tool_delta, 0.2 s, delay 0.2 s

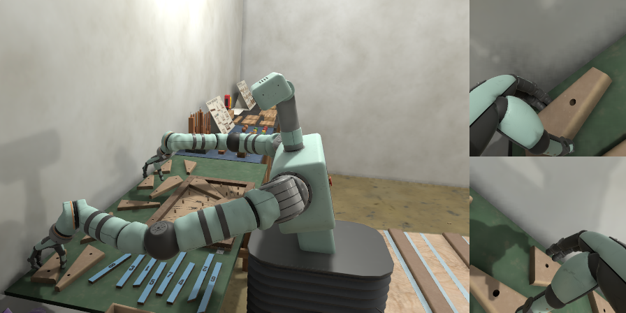R -344 574 1363, 1 100 0, -93 1 37, 77, tips 13 -6 105, 18 84 106, 4 84 105. L -514 628 805, 0 100 0, 100 0 2, 51, tips 13 -6 105, 18 -69 106, 3 -70 105. Base. Camera 638, 1 32 95, 100 -4 0

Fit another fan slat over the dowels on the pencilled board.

R500500500500500500501t500500500m500501500 L500500496500500500481t501477497i499514498m501511498 B500500500
